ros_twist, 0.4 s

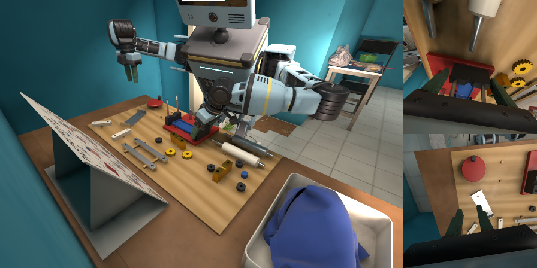R 400 -327 181, 0 0 -100, 3 100 0, 32. L 441 79 58, -8 -40 -91, 98 -19 -1, 92. Base. Camera 1002 401 470, -72 -42 -55, -51 86 2

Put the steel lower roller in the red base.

right_twist: {linear: {x: 0.000, y: 0.000, z: 0.000}, angular: {x: 0.00, y: 0.00, z: 0.00}}
right_gripper: {position: 0.032}
left_twist: {linear: {x: 0.001, y: 0.001, z: 0.097}, angular: {x: 0.02, y: 0.00, z: 0.00}}
left_gripper: {position: 0.092}
cmd_vel: {linear: {x: 0.000, y: 0.000}, angular: {z: 0.000}}
